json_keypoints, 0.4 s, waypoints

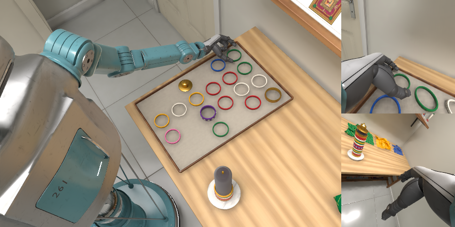R 526 -316 306, 0 0 -100, 99 15 0, 96, tips 15 -12 123, 21 106 124, 4 106 125. L 286 724 32, 79 12 -60, 15 -99 0, 45, tips 15 -6 125, 15 -87 125, 6 -44 74. Base. Camera 536 -84 1119, -31 38 -87, 91 38 -15
{"right": {"points": [526.2, -316.0, 425.7, 469.0, -325.2, 305.7, 583.6, -307.3, 305.7], "thumb": [15.0, -12.0, 123.1], "index": [21.2, 105.6, 124.3], "middle": [4.0, 106.3, 125.3]}, "left": {"points": [190.5, 709.7, 103.6, 290.5, 692.0, 32.0, 280.8, 755.9, 31.8], "thumb": [15.3, -5.9, 124.6], "index": [15.1, -87.4, 125.5], "middle": [6.2, -43.7, 73.9]}, "base": [0.0, 0.0, 0.000]}

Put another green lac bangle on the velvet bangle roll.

{"right": {"points": [526.4, -315.8, 425.6, 469.1, -324.9, 305.6, 583.7, -307.0, 305.6]}, "left": {"points": [190.5, 710.8, 85.1, 290.4, 693.1, 13.2, 280.7, 757.2, 13.2], "thumb": [15.3, -6.5, 124.6], "index": [15.2, -87.9, 125.5], "middle": [6.2, -43.7, 73.5]}}
